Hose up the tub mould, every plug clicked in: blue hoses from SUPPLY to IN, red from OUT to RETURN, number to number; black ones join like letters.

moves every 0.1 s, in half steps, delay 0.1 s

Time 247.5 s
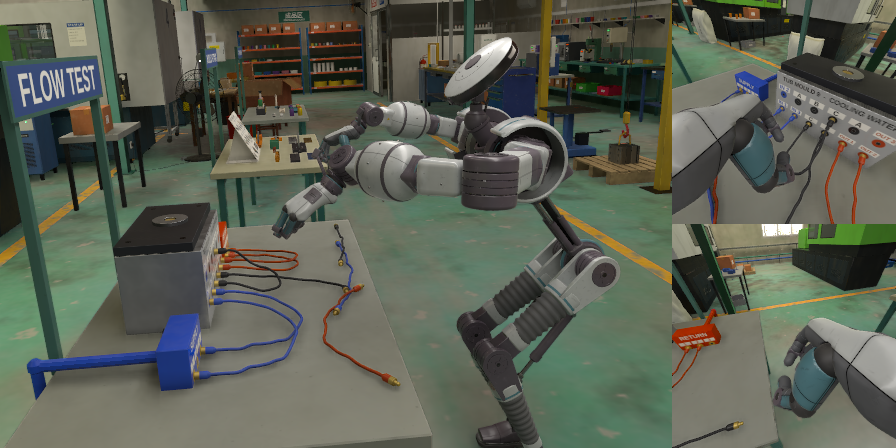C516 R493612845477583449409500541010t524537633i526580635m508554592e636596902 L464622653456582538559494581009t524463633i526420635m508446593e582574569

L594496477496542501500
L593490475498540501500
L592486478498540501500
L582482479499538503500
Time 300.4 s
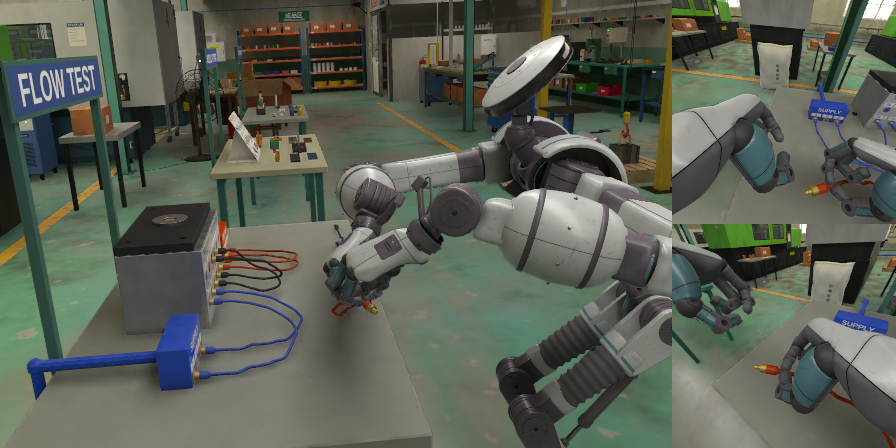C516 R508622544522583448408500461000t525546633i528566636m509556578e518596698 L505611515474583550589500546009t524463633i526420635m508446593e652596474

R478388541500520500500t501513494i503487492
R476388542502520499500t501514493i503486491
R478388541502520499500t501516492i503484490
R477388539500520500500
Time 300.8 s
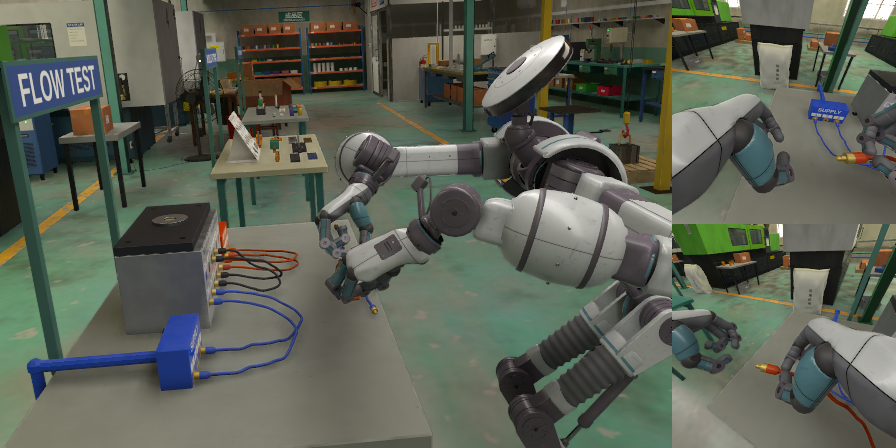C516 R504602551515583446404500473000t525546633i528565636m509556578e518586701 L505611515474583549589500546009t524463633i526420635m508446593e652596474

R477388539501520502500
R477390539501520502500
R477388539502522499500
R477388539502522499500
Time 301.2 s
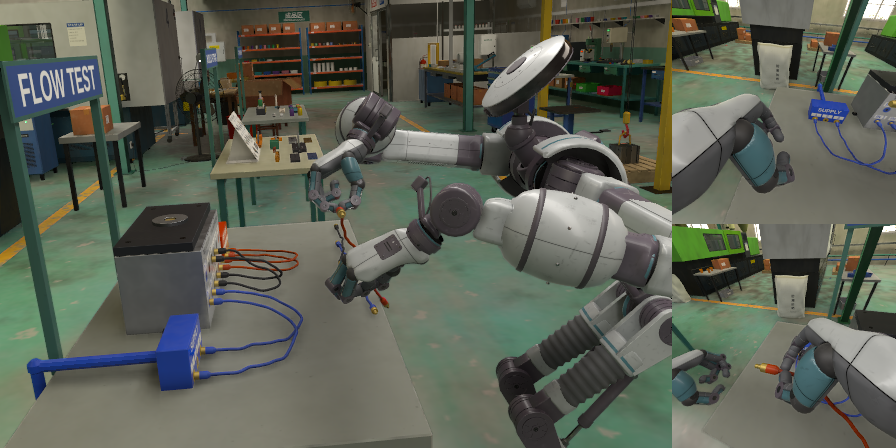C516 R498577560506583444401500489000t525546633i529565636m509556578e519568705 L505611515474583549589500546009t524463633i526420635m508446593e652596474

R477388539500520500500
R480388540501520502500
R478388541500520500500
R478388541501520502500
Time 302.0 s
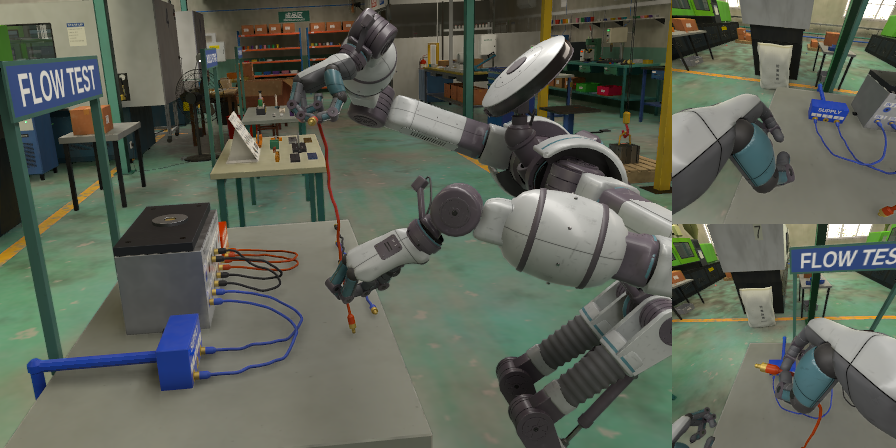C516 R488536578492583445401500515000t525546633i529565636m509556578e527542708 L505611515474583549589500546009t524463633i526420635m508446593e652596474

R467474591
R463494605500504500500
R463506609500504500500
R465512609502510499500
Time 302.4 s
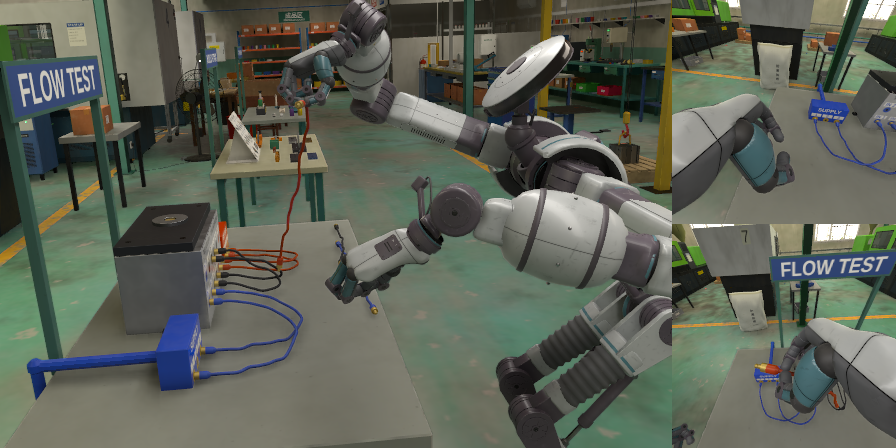C516 R482533595489583445402500519000t525546633i529565636m509556578e528542719 L505611515474583549589500546009t524463633i526420635m508446593e652596474

R467514604502516499500
R471510598502526499500
R472510594500534500500
R473510591500540500500
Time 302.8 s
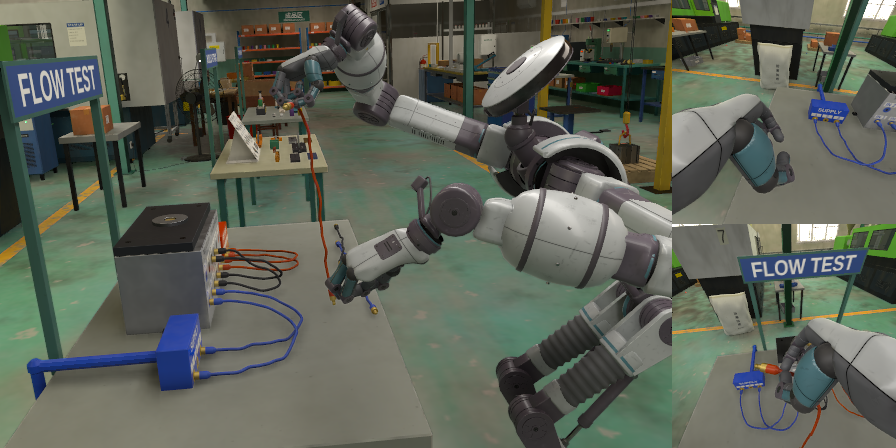C516 R475535618480583447406500535000t525546633i529565636m509556578e532546737 L505611515474583549589500546009t524463633i526420635m508446593e652596474

R473512589502542499500
R473510589502542499500
R473510589502542499500
R473512589502542499500e523480530
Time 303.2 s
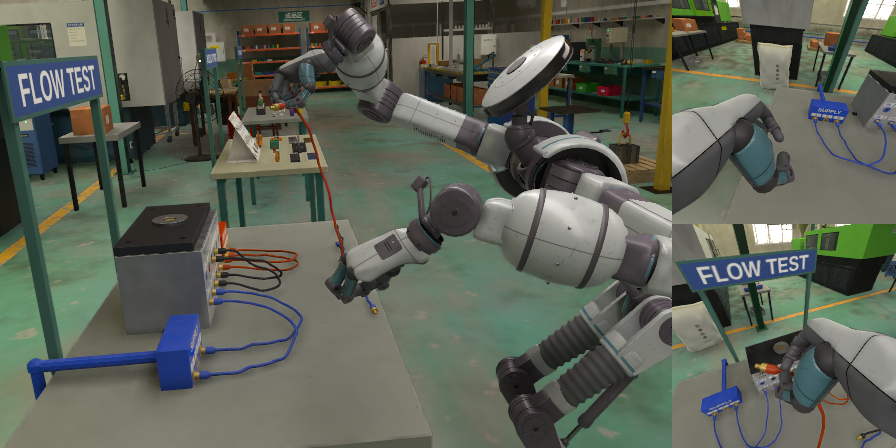C516 R469538636466583455420500560000t525546633i529565636m509556578e536545745 L505611515474583549589500546009t524463633i526420635m508446593e652596474

R474516587502540499500e530468532
R475526589502536499500
R475540589502530499500
R474560587499524498500t501514492i502485490
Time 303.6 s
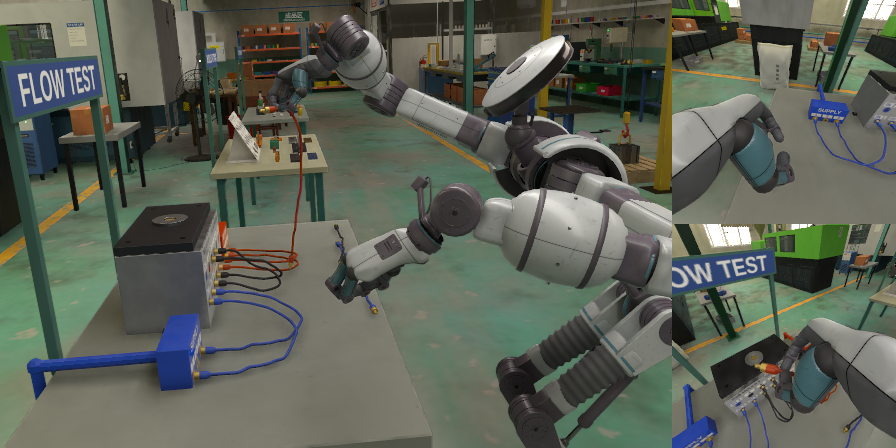C516 R463543654456583464437500578000t525546633i529565636m509556578e541543752 L505610515474583549589500546009t524463633i526420635m508446593e652596474

R473572585499518498500t501515492
R475580584499516498500t501511494i502488492
R478578585497514499500t500507497i501492495m500500499
R480582585497514499500
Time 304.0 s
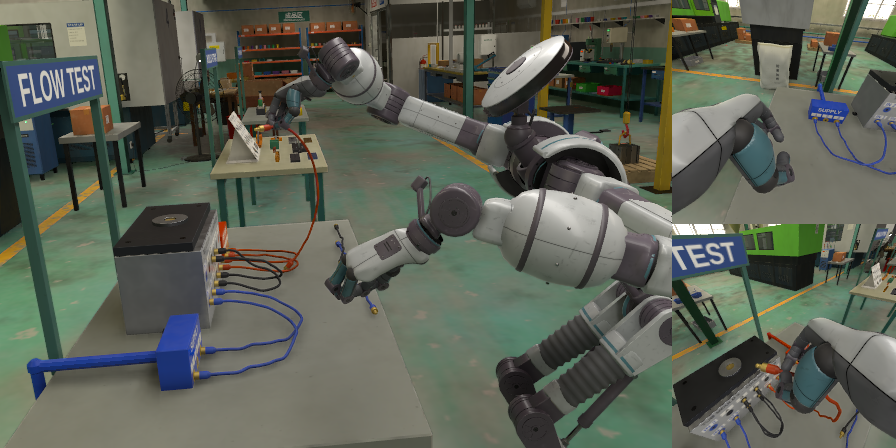C516 R458558671453583468447502585000t525546633i528565636m509556578e544552763 L505611515474583549589500546009t524463633i526420635m508446593e652596474

R478580585497512499500
R475582584499512498500m500500501
R478578579499512498500
R487550551500508500500
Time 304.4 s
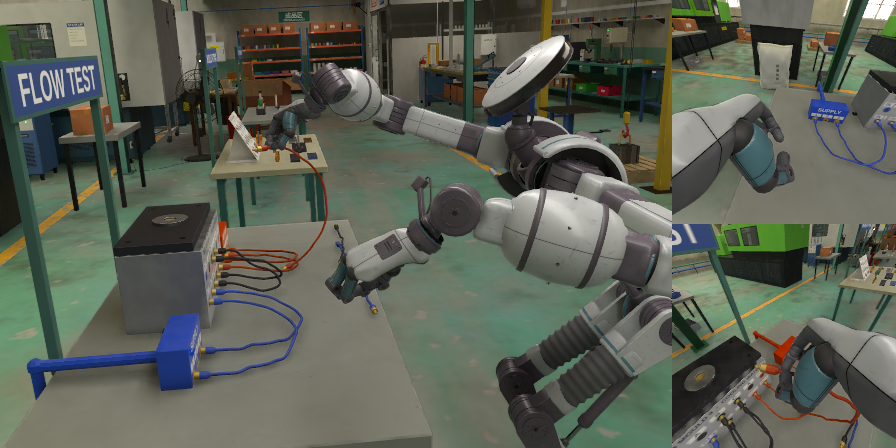C516 R453574689452583471454504589000t525546633i528566636m509556578e549562774 L505611515474583549589500546009t524463633i526420635m508446593e652596474

R496518520
R500500500500502500500t500508496i501491494
Ri501491495
hold
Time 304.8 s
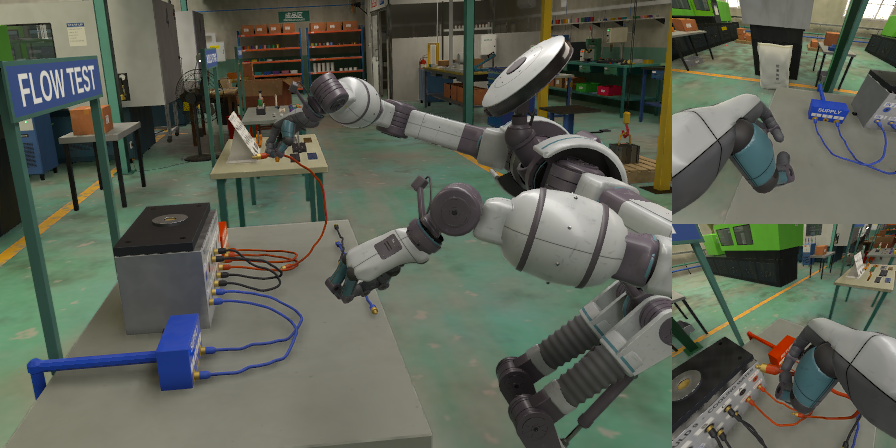C516 R453576691451582472456504590000t525546633i528566636m509556579e550564775 L505611515474583549589500546009t524463633i526420635m508446593e652596474

R497508511
R490536541498506501500
R481566570498510501500
R476584586497512499500e533540544
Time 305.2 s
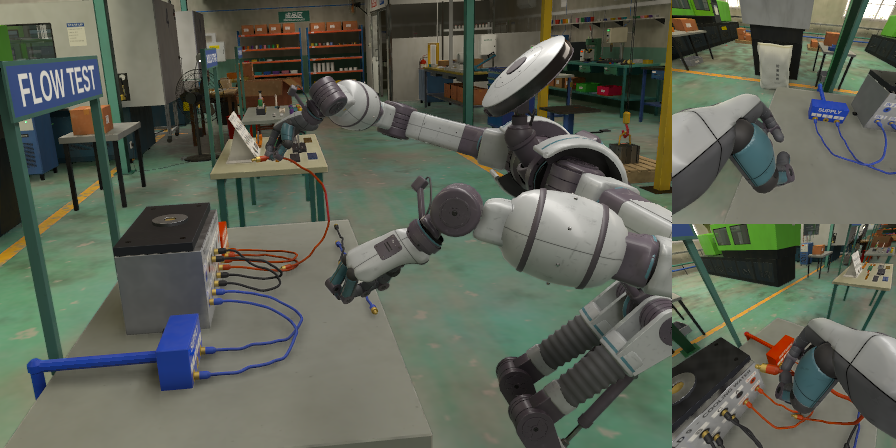C516 R451581696450582473458504591000t525546633i528566636m509556579e551566777 L505611515474583549589500546009t524463633i526420635m508446593e652596474

R476584586497512499500
R478580585496514501500i502491495
R478580585496514501500t500509496i502490494
R478580585498514501500t501508496i502491495
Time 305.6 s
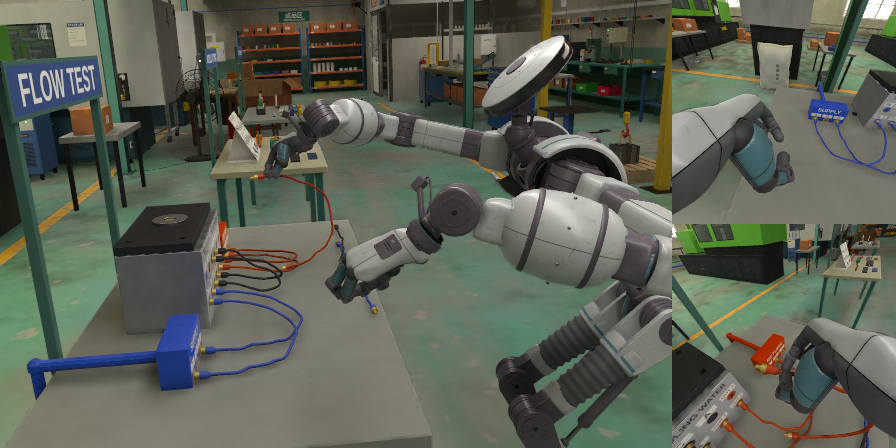C516 R446599715448582476467507594000t525546633i528566636m509556579e559576787 L505611515474583549589500546009t524463633i526420635m508446593e652596474

R478580585498514501500
R478582585498514501500t500508496
R477582583498512501500
R477582583498512501500t500510496i501490494e526528521
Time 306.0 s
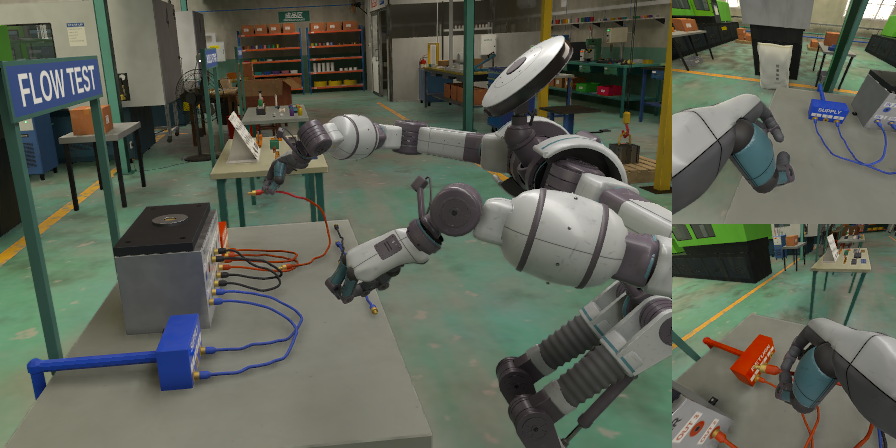C516 R441616733446581479476508597000t525546633i528566636m509556579e564584792 L505611515474583549589500546009t524463633i526420635m508446593e652596474

R477580583498514501500t501511495i502488493
R478580585498514501500t501513494i503487492
R477580583498514501500t501514493i503485491
R476582580496512501500t502516492i504484490
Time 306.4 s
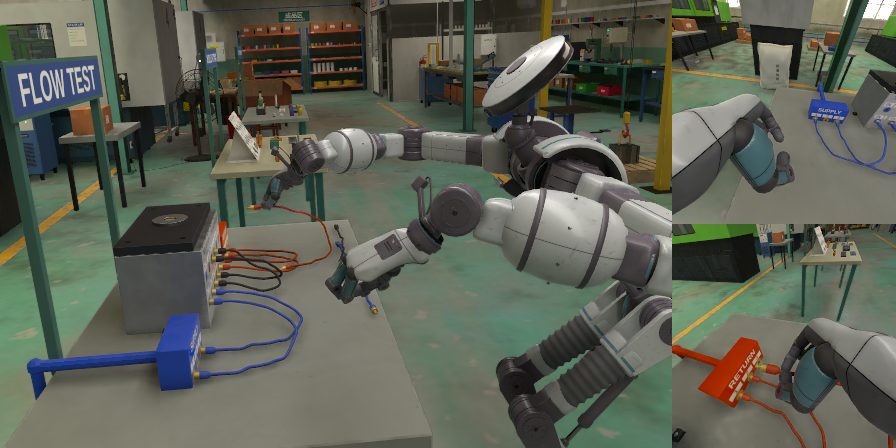C516 R436632750444581483485510598000t525546633i528566636m509556579e568590794 L505611515474583549589500546009t524463633i526420635m508446593e652596474

R473580572498512501500i504484489
R471582558498510501500
R467582540
R461580521501504502500e477524480
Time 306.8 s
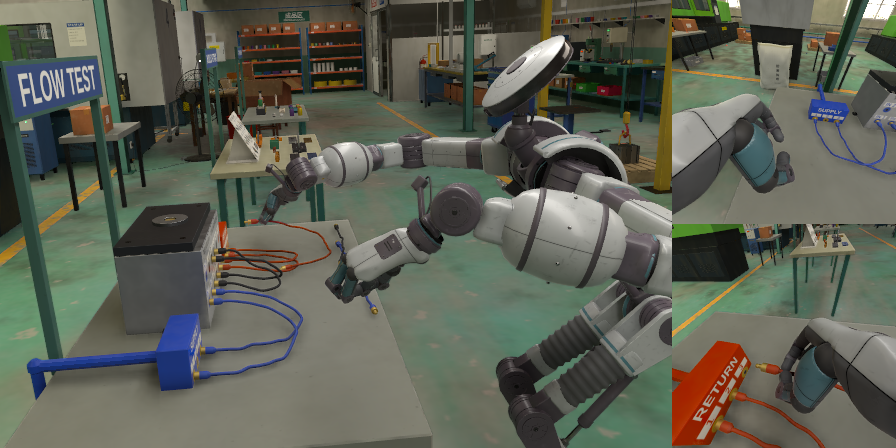C516 R430649762443581485491512599000t525546633i528566636m509556579e567596793 L505611515474583549589500546009t524463633i526420635m508446593e652596474

R460574505
R461558496
R469542496
R480524496
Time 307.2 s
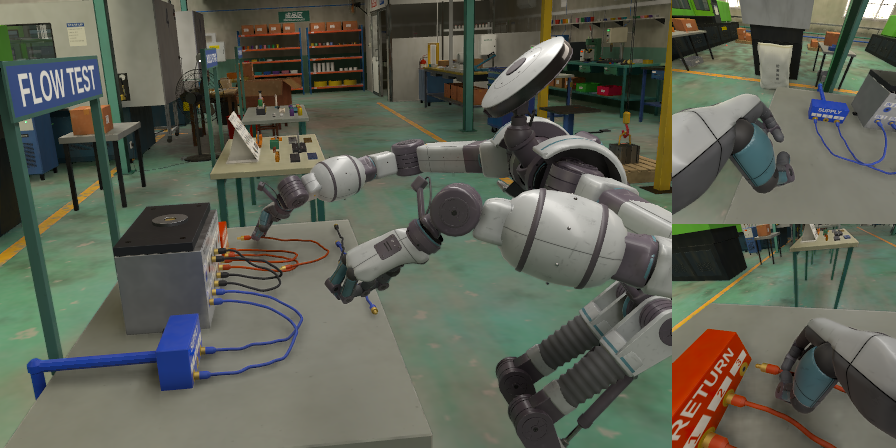C516 R423661763443581486492512599000t525546633i528566636m509556579e562601788 L505611515474583549589500546009t524463633i526420635m508446593e652596474

R488510496
Rt501511494i503488492m500500499
Rt501507496i502492495
hold
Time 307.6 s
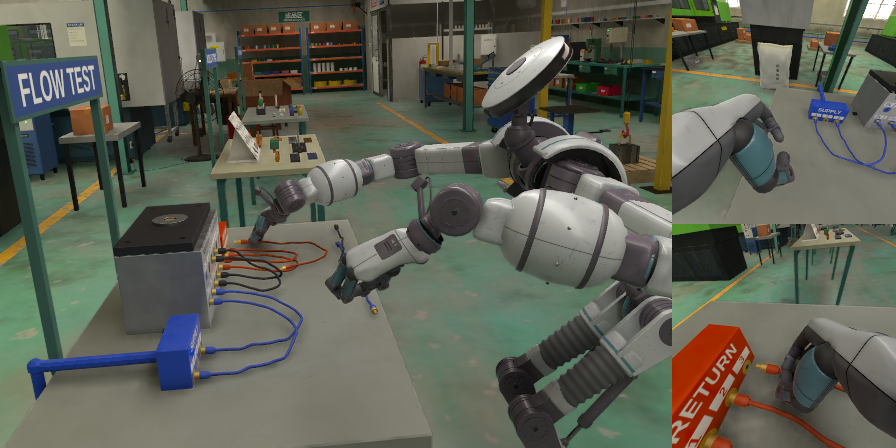C516 R421663762443581486492512599000t525546633i528566636m509556578e560601787 L505611515474583549589500546009t524463633i526420635m508446593e652596474

hold
Rt500508497
Rm500500501
hold
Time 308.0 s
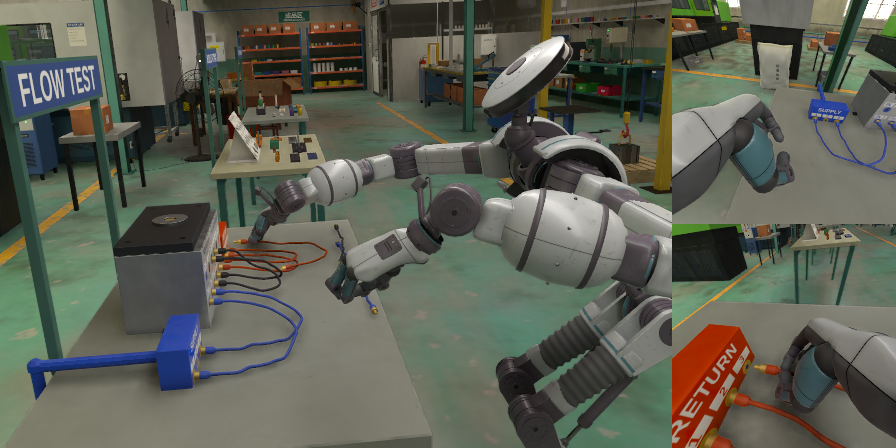C516 R421663762443581486492512599000t525546633i528566636m509556578e560601787 L505611515474583549589500546009t524463633i526420635m508446593e652596474

hold
R492502501501502496500
R483504499501504489500
R474506498499504485500
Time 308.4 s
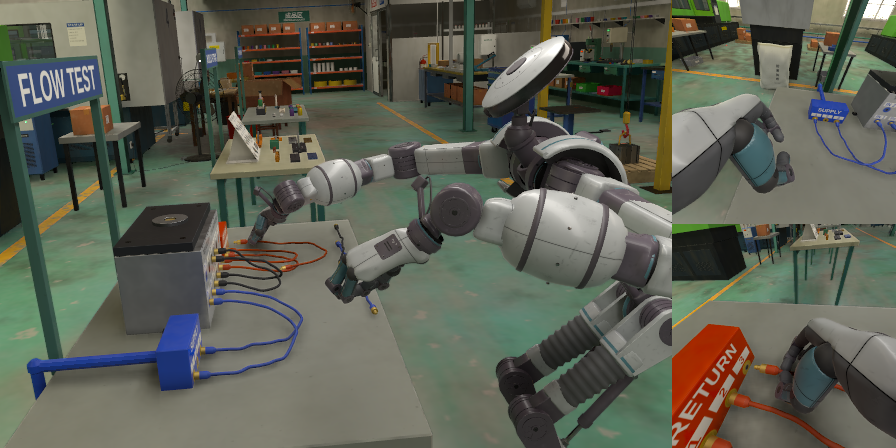C516 R420663763445582487493512599000t525546633i528566636m509556579e558601785 L505610515474583549589500546009t524463633i526420635m508446593e652596474

R474506498501504485500
R478504499
R482500497t500509496i501490494
R489500499t500508496i501491495
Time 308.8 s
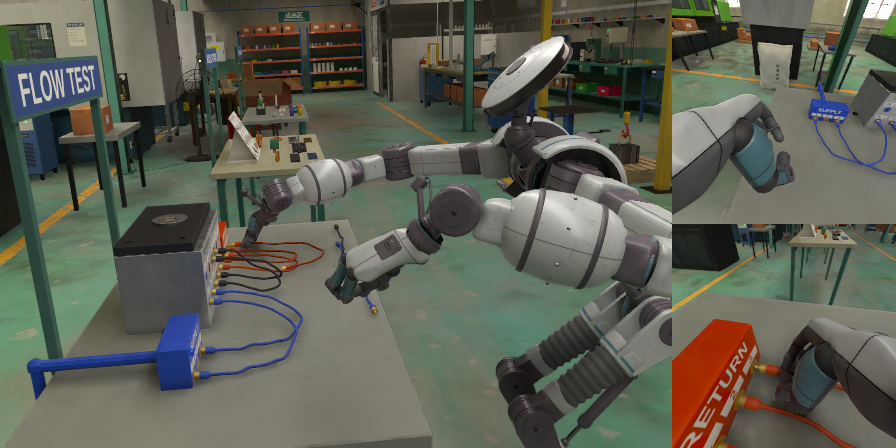C516 R416664762451586488496512599000t525546633i528566636m509556579e552601780 L505611515474583549589500546009t524463633i526420635m508446593e652596474

R492498501
hold
Rt501510495i502489493
Rt501512494i502488492
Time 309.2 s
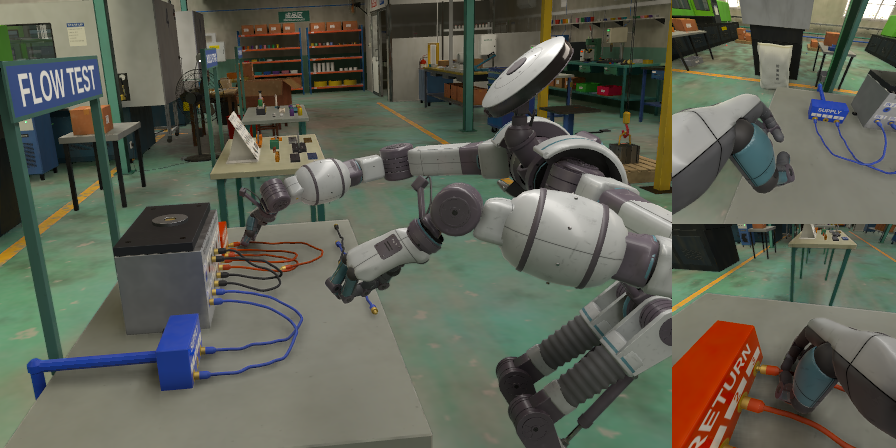C516 R415664762450586488496512599000t525546633i528566636m509556579e552601779 L505611515474583549589500546009t524463633i526420635m508446593e652596474

R497502499t501513493i503486491
Rt501514493i502485491
Rt501516492i501484490
hold
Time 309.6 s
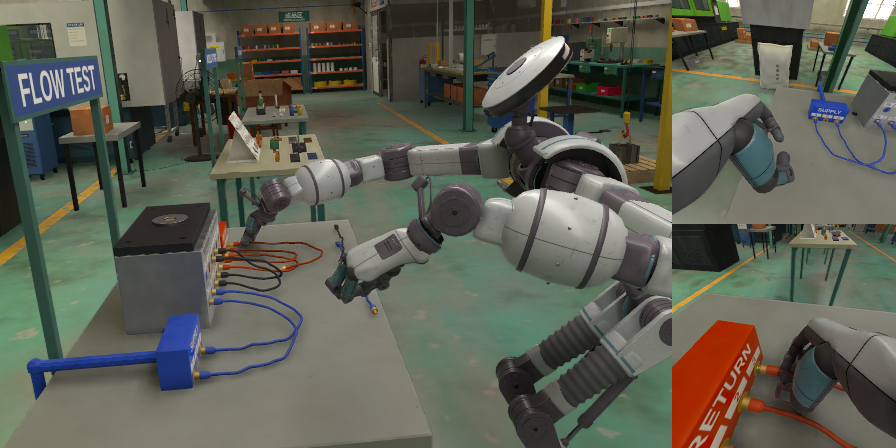C516 R415664762450586488496512599000t525546633i529566636m509556579e551601779 L505610515474583549589500546009t524463633i526420635m508446593e652596474

hold
R497504499
R496508499
R491510499
R484510497
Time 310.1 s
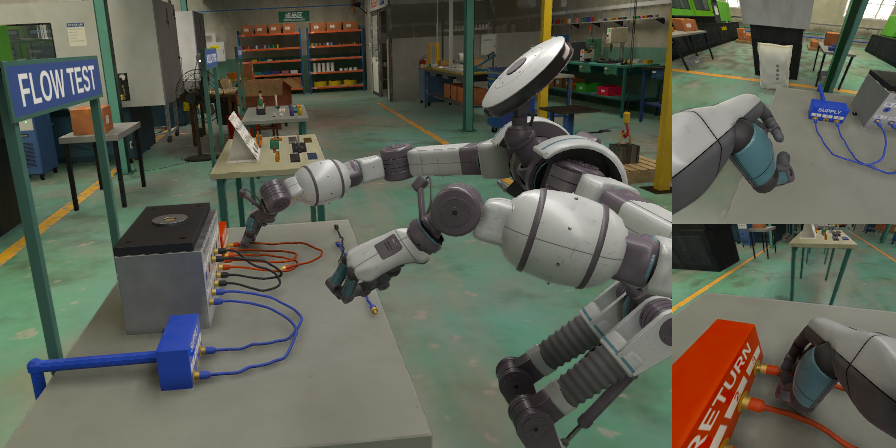C516 R414665762450586488496512599000t525546633i528566636m509556579e551602778 L505610515474583549589500546009t524463633i526420635m508446593e652596474

R480506496
R475502496
R475502496
R478502497
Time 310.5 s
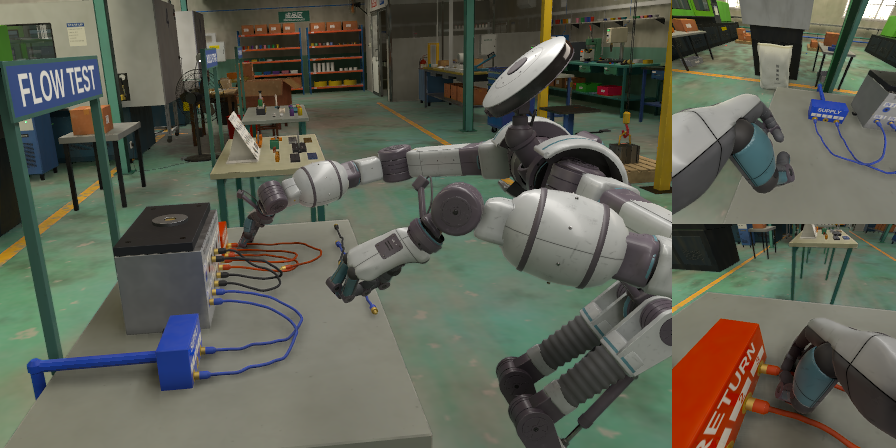C516 R412666762450586488496512599000t525546633i528566636m509556579e549602776 L505610515474583549589500546009t524463633i526420635m508446593e652596474

R480502496
hold
hold
R480504496499500498500
hold
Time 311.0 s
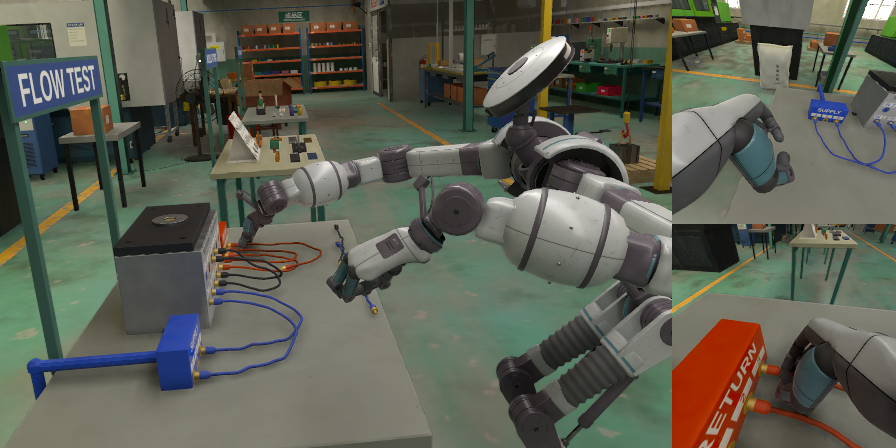C516 R412666762450586488496512599000t525546633i528566636m509556579e549602776 L506610515474583549589500546009t524463633i526420635m508446593e652596474

hold
hold
R486504496
R493504498
R499504498
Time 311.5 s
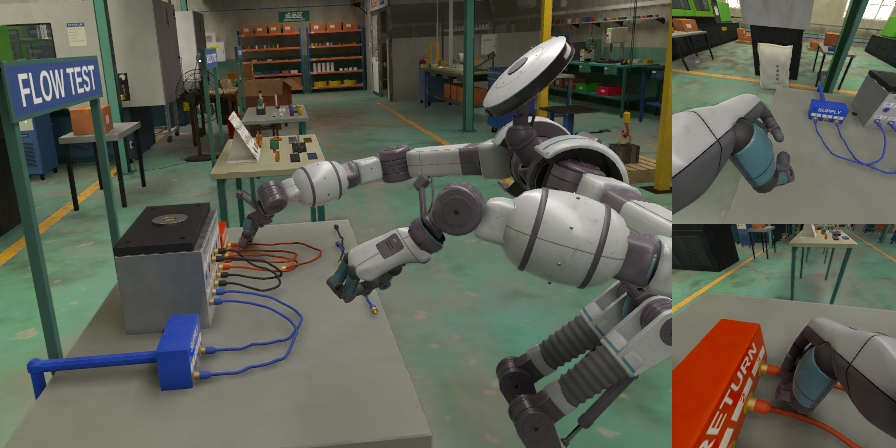C516 R412666762450586488496512599000t525546633i528566636m509556579e549602776 L506610515474583549589500546009t524463633i526420635m508446593e652596474

R504504499
R504502499
Ri503484490
hold
hold
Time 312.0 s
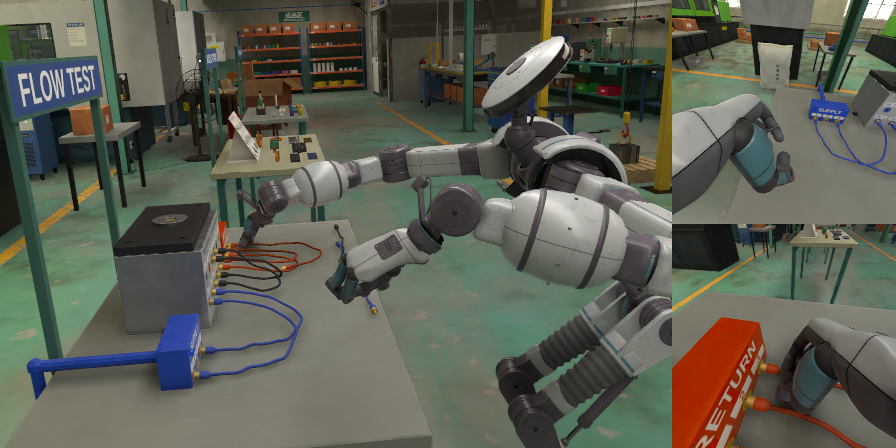C516 R413666762451586488496512599000t525546633i528566636m509556579e550602777 L505611515474583549589500546009t524463633i526420635m508446593e652596474

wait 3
Rt501514493i502486491m500500501
R498502501t500505496i500497495m500499506
Rt499495499i498509498m500500507
R500500500t499491500i498514499m500498510
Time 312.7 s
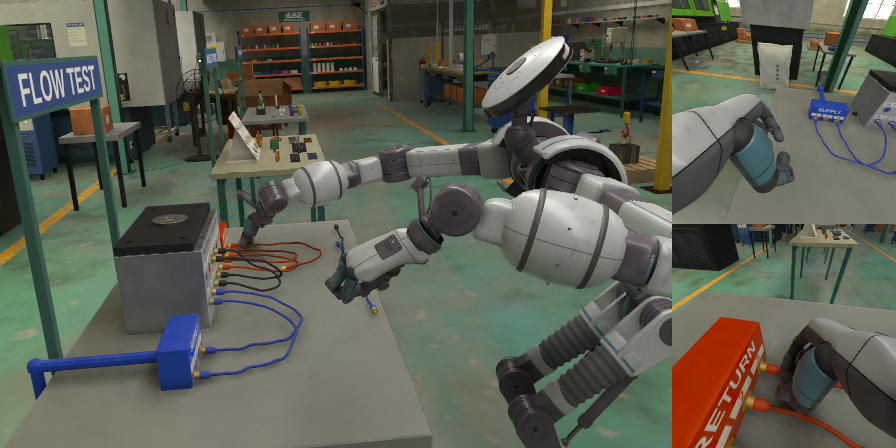C516 R413666762451586488496512599000t525545632i527568634m509555584e550602777 L505611515474583549589500546009t524463633i526420635m508446593e652596474

R505494503t499490502i498513501m500498506
R511484503i498511501m500500506
R521468499500498500500t500498500i499506501m500501504
R534452493500496500500i500500501
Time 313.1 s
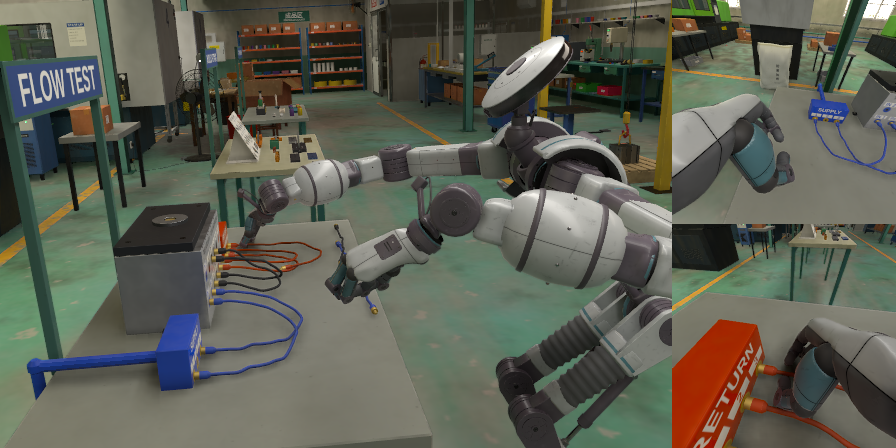C516 R415663762451586488496512599012t524536634i526583635m509554592e552601779 L505611515474583549589500546009t524463633i526420635m508446593e652596474

R549436484501494502500i500497501
R559426474503492501500i500497500
R566420463503488501500
R570422456503486501500
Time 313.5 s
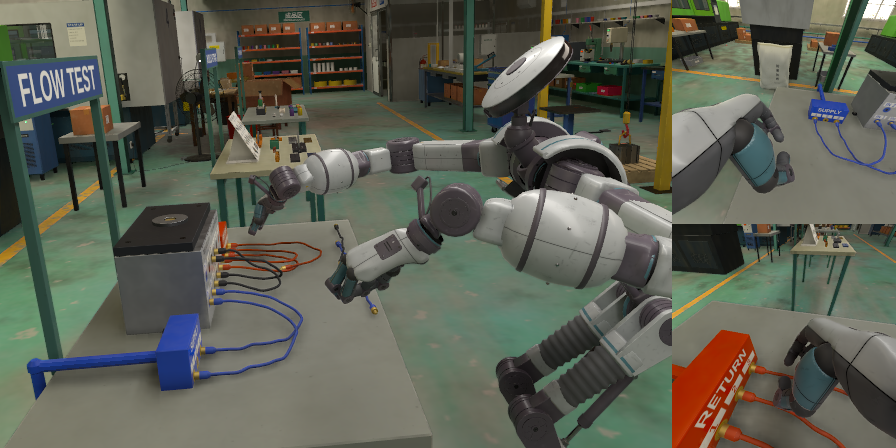C516 R426649757450586487490510599011t524536633i526580636m509555593e560595787 L505611515474583550589500546009t524463633i526420635m508446593e652596474

R569430448503486501500e539466534
R568444437503486501500
R561460425503486501500
R560478413503486501500
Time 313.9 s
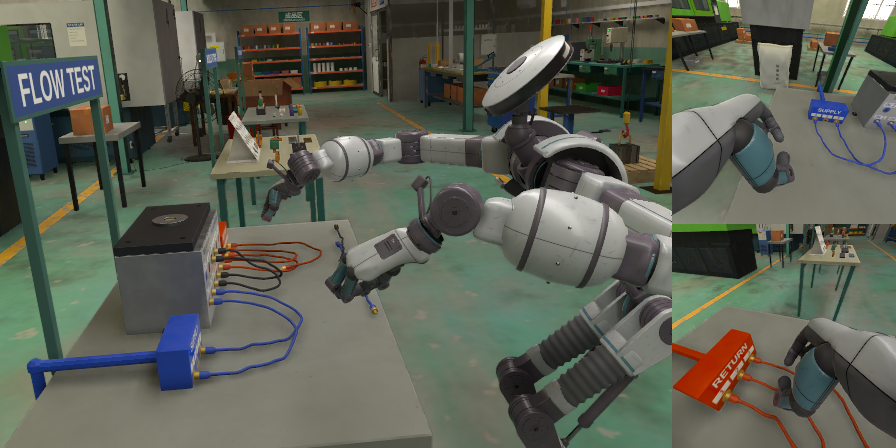C516 R439637745450585484481507598011t524537633i526580636m509555593e567590793 L505611515474583549589500546009t524463633i526420635m508446593e652595474

R554490402503486501500
R552498396503486501500
R553502392503486501500e480498485
R553502392503486501500e478494484
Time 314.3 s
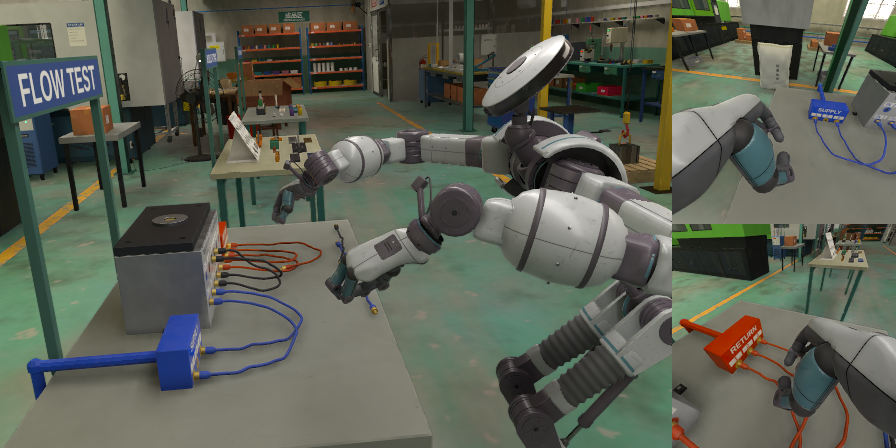C516 R450636725449584481472504596011t524537633i526580636m509555593e565590792 L505611515474583549589500546009t524463633i526420635m508446593e652595474

R554508396503486501500
R553516400503486503500
R554532408503486503500
R551544418501486502500
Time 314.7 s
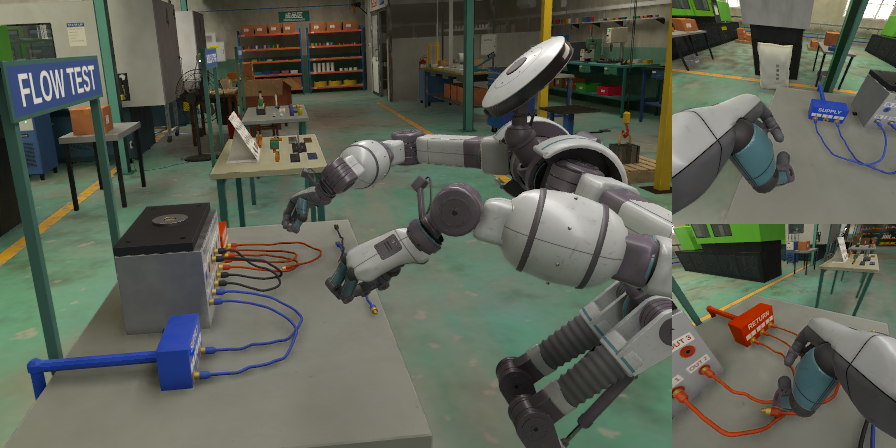C516 R461638706449583479463501593011t524536633i526580636m509555593e560592788 L505611515474583549589500546009t524463633i526420635m508446593e652596474

R542558436500488500500
R530562456501490502500
R515556480
R503546495500496500500
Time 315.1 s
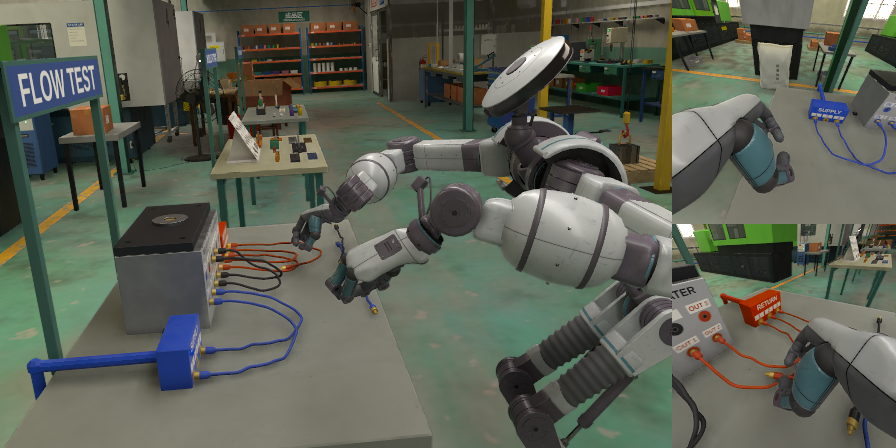C516 R468650696449583476457500590011t524536633i526580636m509555593e558598786 L505611515474583549589500546009t524463633i526420635m508446593e652596474

R495532504
R496518506
R497506503
hold
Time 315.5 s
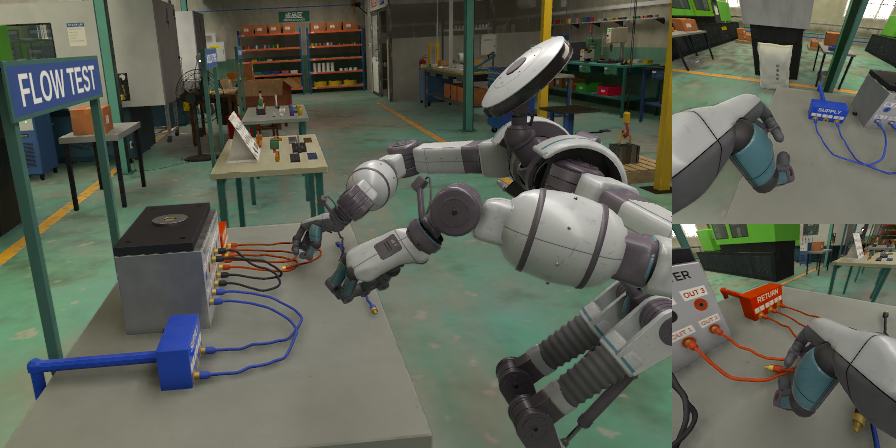C516 R467654696450583476457500590011t524536633i526580636m509555593e559600786 L505611515474583549589500546009t524463633i526420635m508446593e652596474

R500500500
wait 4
R496506506500498500500e503494503
R493514511500496500500
R487524519501494502500
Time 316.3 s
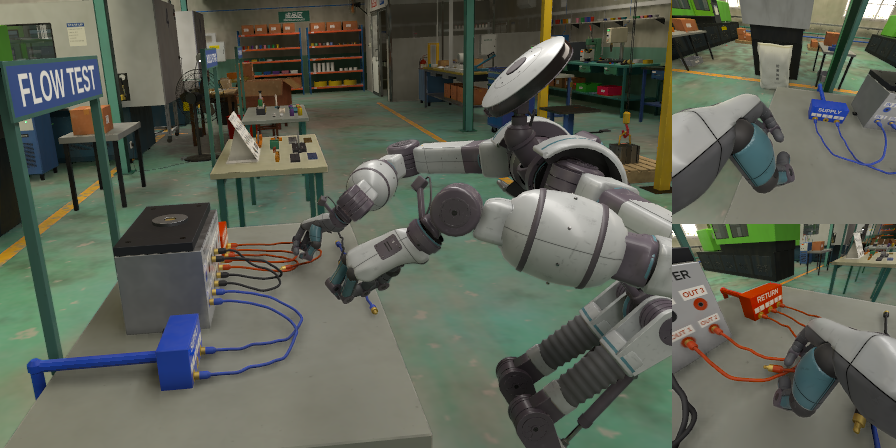C516 R466655697450583475456500590011t524536633i526580636m509555593e559599787 L505611515474583549589500546009t524463633i526420635m508446593e652596474

R486532521501494502500
R484530522
R487526517500498500500
R491518509
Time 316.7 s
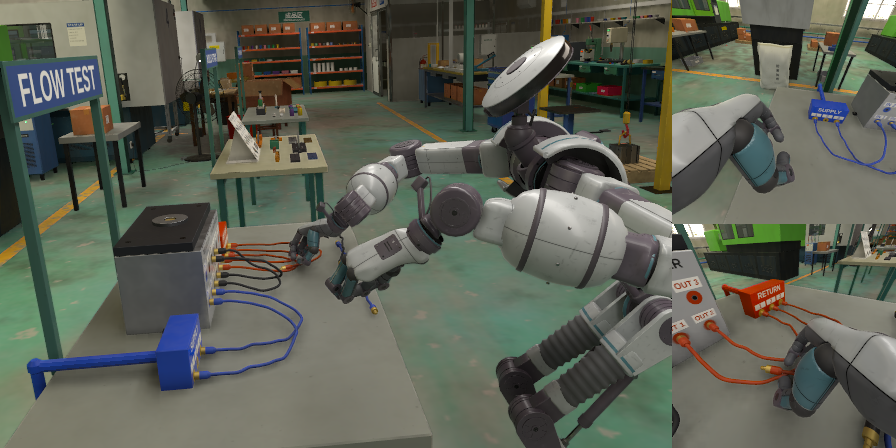C516 R464661701451583474453500588011t524536633i526580636m509555593e562601788 L505611515474583549589500546009t524463633i526420635m508446593e652596474

R496512506
hold
R498502501i500499500
hold
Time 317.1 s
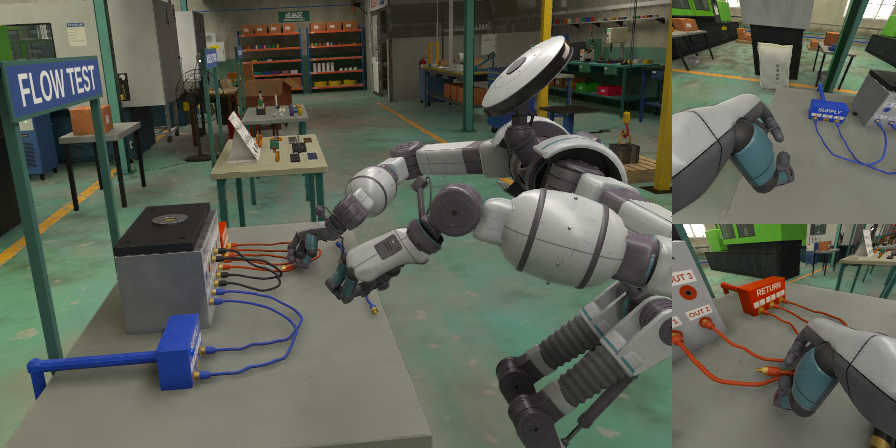C516 R463663702451583474453500588011t524536633i526580635m509555593e562602789 L505611515474583549589500546009t524463633i526420635m508446593e652596474

hold
hold
Rt500502500i500497500
R500502500t500504500i501495500
Ri501495500
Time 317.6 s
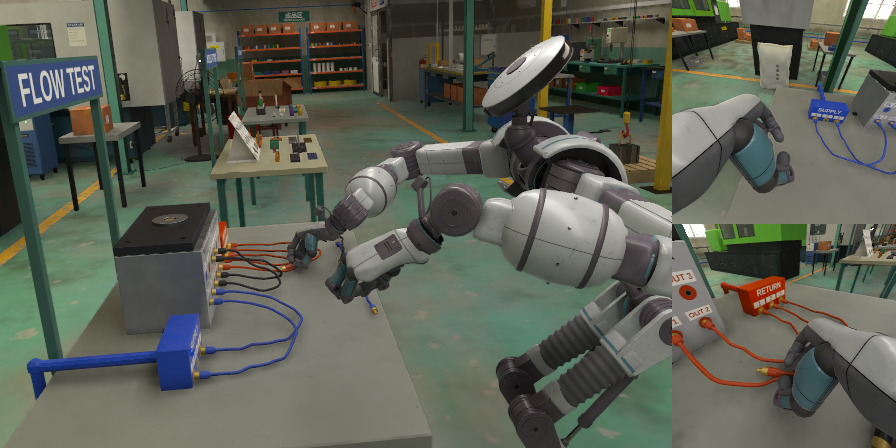C516 R462663702451583474453500588007t524538633i526577635m509555593e562602788 L505611515474583549589500546009t524463633i526420635m508446593e652596474

Rt500503500i501495500
Rt500503500i500495500
Ri500495500
Rt500503500i500495500
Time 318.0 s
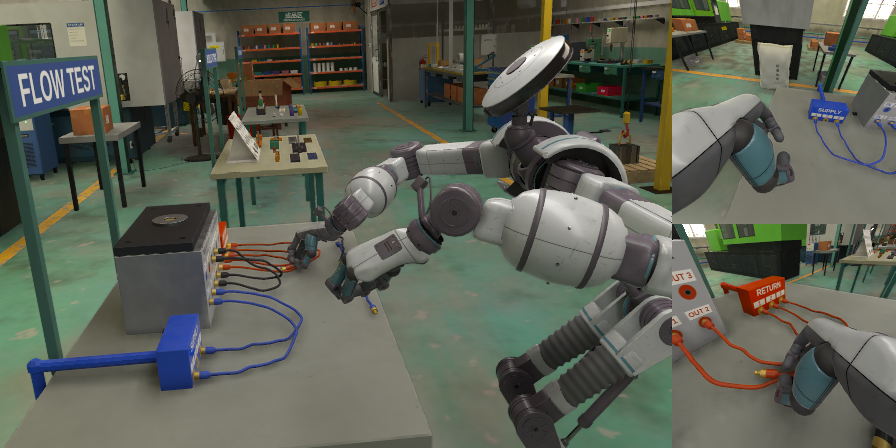C516 R462663702451583474453500588000t524542633i527570636m509555593e562602788 L505611515474583549589500546009t524463633i526420635m508446593e652596474

Rt500504500i501495500
Rt500504500i501495499
Rt500504500i501495499
Rt500504500i500495499
